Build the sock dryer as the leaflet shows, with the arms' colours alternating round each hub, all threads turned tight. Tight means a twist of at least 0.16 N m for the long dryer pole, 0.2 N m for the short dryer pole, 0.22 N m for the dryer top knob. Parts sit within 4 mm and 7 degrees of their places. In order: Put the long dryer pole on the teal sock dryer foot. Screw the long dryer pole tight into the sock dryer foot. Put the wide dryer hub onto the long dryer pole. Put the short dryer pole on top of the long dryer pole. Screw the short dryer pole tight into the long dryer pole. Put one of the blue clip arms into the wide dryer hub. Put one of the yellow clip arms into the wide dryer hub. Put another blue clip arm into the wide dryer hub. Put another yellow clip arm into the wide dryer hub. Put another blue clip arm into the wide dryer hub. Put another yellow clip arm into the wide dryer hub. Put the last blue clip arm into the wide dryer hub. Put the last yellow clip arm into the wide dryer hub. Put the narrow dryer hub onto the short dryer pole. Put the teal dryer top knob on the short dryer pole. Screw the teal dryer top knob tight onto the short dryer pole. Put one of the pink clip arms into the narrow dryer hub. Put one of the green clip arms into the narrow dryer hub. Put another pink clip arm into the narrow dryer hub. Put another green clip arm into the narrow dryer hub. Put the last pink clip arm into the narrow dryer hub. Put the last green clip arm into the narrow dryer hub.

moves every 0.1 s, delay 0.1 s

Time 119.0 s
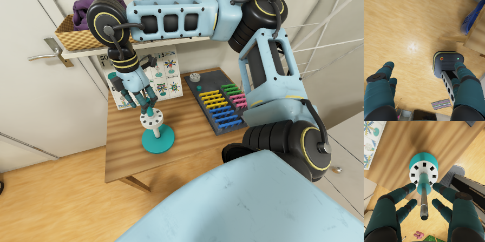C555 R470573322501600500585499448031t518476631i519524631m481523631r481477631e545523336 L381582235500600500579500561112t519566631i519434631m481434631r481566631e399534161 E462554

R512500499500433500500
R512499501500433500500e509508503
R511499504500433500500e509508503
R510500506500433500500e508507502
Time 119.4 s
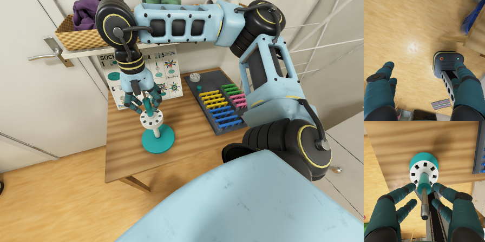C555 R474573322500600501593499537031t518476631i519524631m481523631r481477631e549528338 L381583235500600500579500561112t519566631i519434631m481434631r481566631e399534161 E462554

R508500507500433500500
R507500508500433500500
R505499509500432500500
R503500510500432500500
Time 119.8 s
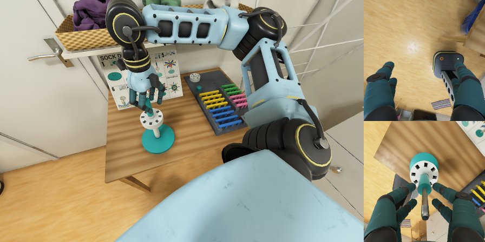C555 R477573324500600501545499589031t518476631i519524631m481523631r481477631e551530338 L381583235500600500579500561112t519566631i519434631m481434631r481566631e399534161 E462554

R501500511500433500500e500508502
R499500510500433500500e498507502
R497500509500433500500e495504501
R495500508500433500500
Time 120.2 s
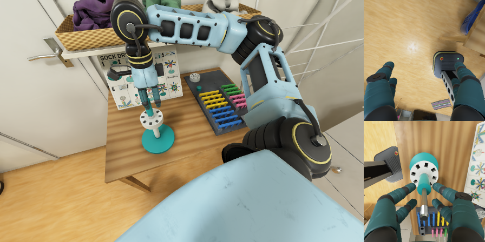C555 R477573328499600500464499593031t518476631i519524631m481523631r481477631e551534339 L381583235500600500579500561112t519566631i519434631m481434631r481566631e399534161 E462554

R493499507501433500500
R492499505501437500500
R495500502500456500500
R498500500500477500500
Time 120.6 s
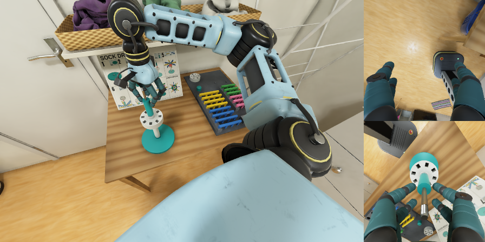C555 R474573331499600500407499538031t518476631i519524631m481523631r481477631e549536340 L381583235500600500579500561112t519566631i519434631m481434631r481566631e399534161 E462554

hold
hold
hold
R502499500500502500500t500505500i500495500m500495500r500504500
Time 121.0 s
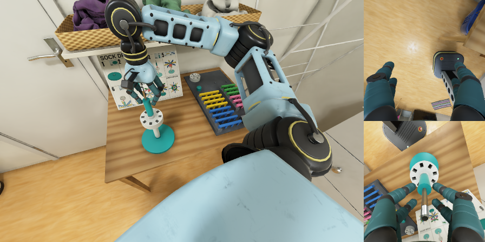C555 R473573331499600500402499518031t518476631i519524631m481523631r481477631e548537340 L381583235500600500579500561112t519566631i519434631m481434631r481566631e399534161 E462554

R502499500500503500500
R502500500500505500500t500505500i500495500m500495500r500504500
R502500499500507501500t500505500i500494500m500495500r500504500
R503500499500512501500t500501500i500499500m500495500r500504500
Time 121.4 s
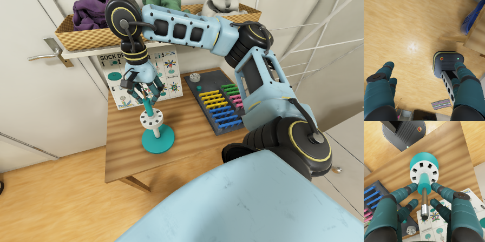C555 R474573331499600500402499521023t518481631i519520631m481519631r481480631e548536340 L381583235500600500579500561112t519566631i519434631m481434631r481566631e399534161 E462554

R504500499500517500500r500504501
R505500498500526500500t500507497i500489496m500492497r500508497e504496499
R506500497500534500500t500518493i500473488m500478489r500522490e505495499
R507499495500548500500t500525488i500463479m500468480r500531481e507495499
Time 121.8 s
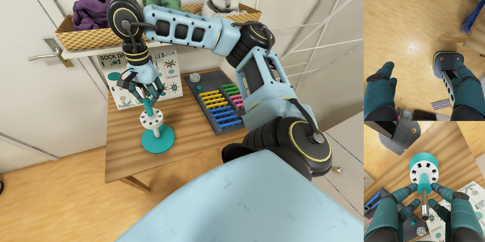C555 R474573331499600500408499540021t518482631i519519631m481514631r481485631e549536340 L381583235500600500579500561112t519566631i519434631m481434631r481566631e399534161 E462554

R508499493500559500500t500523489i500466481m500477486r500522486e506493498
R507499491500567500500t500521491i500468483m500483490r500517490
R506499489500570500500t500519492i500470485m500485492r500515492
R503499489499571500500i500471486m500486492r500514492
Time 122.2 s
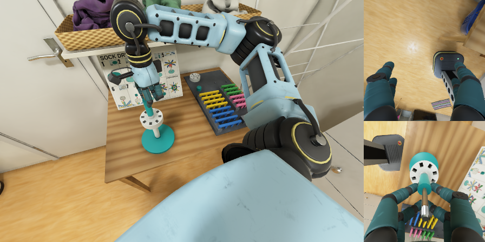C555 R477573329499600501453499588018t518483630i519517631m481504627r481494627e551534339 L381582235500600500579500561112t519566631i519434631m481434631r481566631e398534161 E462554

R501499489499571500500t500518493i500472487m500487493r500513493
R498499489500571500500t500517493i500473487m500488493r500512493e496490498
R496499490500571500500i500474488m500488494r500512494e495487497
R494499491500571500500m500489494r500511494
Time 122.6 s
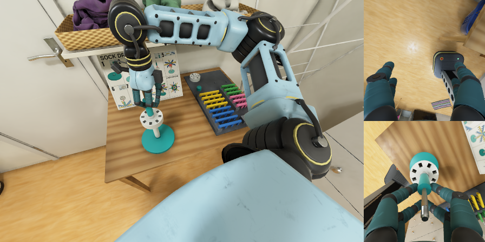C555 R477574324500600501547499588018t518483631i519518631m481505627r481494627e550530338 L381582235500600500579500561112t519566631i519434631m481434631r481566631e399534161 E462554

R493499493500571501500t501516494i500475489
R492499495500571500500r500511495
R491499497500570500500e491488496
R490499500500570500500t500516494m500490495r500510495
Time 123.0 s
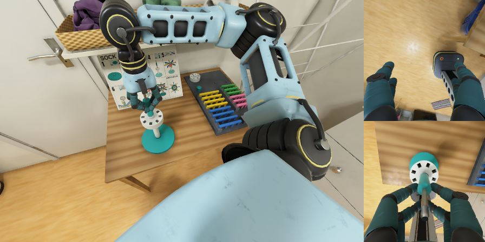C555 R474574322501600500595499531018t519483631i519518631m481505627r481494627e548528338 L381583235500600500579500561112t519566631i519434631m481434631r481566631e399534161 E462554

R491499502500570500500i500476489
R492499504500571500500
R493499506500571500500
R494499508501571500500e496490496
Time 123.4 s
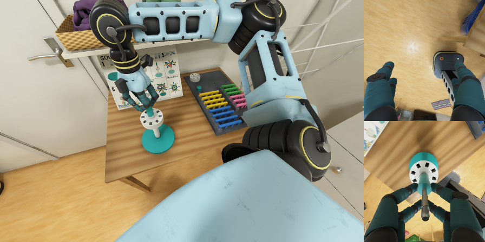C555 R470574323501600499585499448019t518483631i519518631m481505627r481493627e545524336 L381583235500600500579500561112t519566631i519434631m481434631r481566631e399534161 E462554

R497499510501571500500e498489495
R499499510501570500500e500489495
R501499510500570500500t500515495i500477490m500491496r500509496e502491496
R503499510500570500500e504491496
